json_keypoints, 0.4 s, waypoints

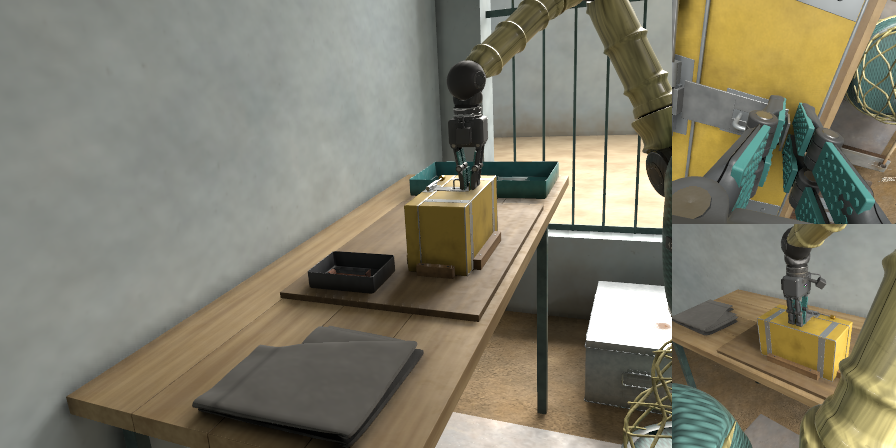R 596 -167 197, 0 1 -100, -89 45 0, 11. Base. Camera 885 1210 529, 3 -96 -28, -100 0 -10
{"arm": {"points": [596.4, -168.1, 317.3, 609.9, -174.2, 197.2, 582.4, -160.3, 197.4]}, "base": [0.0, 0.0, 0.000]}

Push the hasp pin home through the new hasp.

{"arm": {"points": [596.3, -167.9, 332.3, 610.0, -174.2, 212.2, 582.3, -160.2, 212.3]}}
